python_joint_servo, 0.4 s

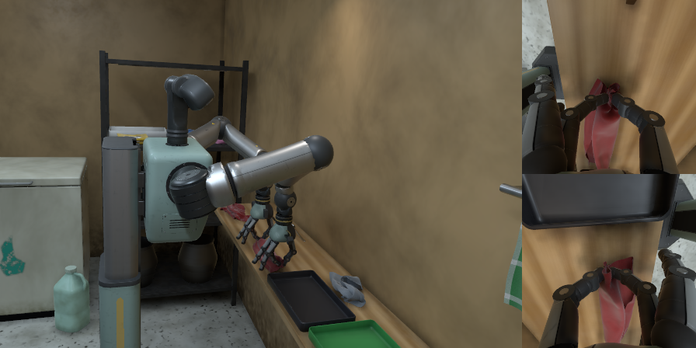R joints 110 4 -117 108 -60 12 12, 424 25 34, 0 0 -100, -100 -1 0, 1, tips 0 -13 144, 23 78 145, 0 5 145, -23 89 140. L joints 113 53 -124 125 -69 2 -21, 424 262 34, 1 -1 -100, 100 1 1, 1, tips 0 12 144, 23 -87 142, 0 -7 144, -23 -77 145. Torso joints 711. Base. Camera -110 -1334 691, 30 93 -23, 95 -29 6
right.servo_j([1.927, 0.063, -2.042, 1.885, -1.040, 0.205, 0.208])
right.gripper.move(0.001)
right.move_thumb(0.000, -0.013, 0.144)
right.move_index(0.023, 0.078, 0.145)
right.move_middle(0.000, 0.005, 0.145)
right.move_ring(-0.023, 0.089, 0.140)
left.servo_j([1.976, 0.919, -2.173, 2.189, -1.198, 0.039, -0.360])
left.gripper.move(0.001)
left.move_thumb(0.000, 0.012, 0.144)
left.move_index(0.023, -0.087, 0.142)
left.move_middle(0.000, -0.007, 0.144)
left.move_ring(-0.023, -0.077, 0.145)
torso.move(0.711)
base.move(0.000, 0.000, 0.000)

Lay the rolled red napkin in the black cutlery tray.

right.servo_j([1.932, 0.064, -2.037, 1.884, -1.044, 0.213, 0.207])
right.gripper.move(0.000)
right.move_thumb(0.000, -0.005, 0.141)
right.move_middle(0.000, -0.005, 0.140)
right.move_ring(-0.023, 0.090, 0.140)
left.servo_j([1.984, 0.920, -2.168, 2.192, -1.205, 0.047, -0.357])
left.gripper.move(0.000)
left.move_thumb(0.000, 0.005, 0.141)
left.move_index(0.023, -0.089, 0.140)
left.move_middle(0.000, 0.003, 0.140)
left.move_ring(-0.023, -0.078, 0.145)
